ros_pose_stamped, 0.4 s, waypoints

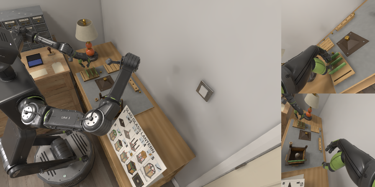R 522 -261 433, 0 1 -100, 65 76 1, 41, tips 15 19 124, 24 75 126, 6 75 125, -10 41 66, -22 39 59. L 484 251 135, 6 -2 -100, -96 26 -7, 13, tips 15 -33 124, 24 -61 126, 7 -61 125, -9 -40 66, -22 -40 59. Base. Camera 101 -791 1130, 44 43 -78, 77 -64 8
right_pose: {position: {x: 0.5222, y: -0.2609, z: 0.4329}, orientation: {x: -0.345, y: -0.939, z: -0.004, w: 0.003}}
right_gripper: {position: 0.0410}
right_thumb: {thumb_x: 0.0150, thumb_y: 0.0187, thumb_z: 0.1243}
right_index: {index_x: 0.0241, index_y: 0.0747, index_z: 0.1256}
right_middle: {middle_x: 0.0062, middle_y: 0.0748, middle_z: 0.1251}
right_ring: {ring_x: -0.0098, ring_y: 0.0407, ring_z: 0.0655}
right_little: {little_x: -0.0217, little_y: 0.0392, little_z: 0.0592}
left_pose: {position: {x: 0.4842, y: 0.2507, z: 0.1351}, orientation: {x: -0.606, y: 0.795, z: -0.027, w: 0.018}}
left_gripper: {position: 0.0132}
left_thumb: {thumb_x: 0.0148, thumb_y: -0.0329, thumb_z: 0.1244}
left_index: {index_x: 0.0239, index_y: -0.0613, index_z: 0.1256}
left_middle: {middle_x: 0.0066, middle_y: -0.0608, middle_z: 0.1251}
left_ring: {ring_x: -0.0095, ring_y: -0.0400, ring_z: 0.0659}
left_little: {little_x: -0.0216, little_y: -0.0396, little_z: 0.0593}
base: {forward: 0.0000, left: 0.0000, turn_left: 0.000}

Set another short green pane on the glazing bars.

right_pose: {position: {x: 0.5223, y: -0.2609, z: 0.4329}, orientation: {x: -0.345, y: -0.939, z: -0.004, w: 0.003}}
right_gripper: {position: 0.0414}
right_thumb: {thumb_x: 0.0145, thumb_y: 0.0189, thumb_z: 0.1243}
right_index: {index_x: 0.0242, index_y: 0.0754, index_z: 0.1256}
right_ring: {ring_x: -0.0098, ring_y: 0.0407, ring_z: 0.0656}
right_little: {little_x: -0.0211, little_y: 0.0393, little_z: 0.0584}
left_pose: {position: {x: 0.4864, y: 0.2798, z: 0.0853}, orientation: {x: -0.639, y: 0.768, z: -0.023, w: 0.021}}
left_gripper: {position: 0.0137}
left_thumb: {thumb_x: 0.0148, thumb_y: -0.0327, thumb_z: 0.1244}
left_index: {index_x: 0.0235, index_y: -0.0617, index_z: 0.1256}
left_middle: {middle_x: 0.0066, middle_y: -0.0610, middle_z: 0.1251}
left_ring: {ring_x: -0.0095, ring_y: -0.0400, ring_z: 0.0654}
left_little: {little_x: -0.0214, little_y: -0.0396, little_z: 0.0593}
base: {forward: 0.0000, left: 0.0000, turn_left: 0.001}
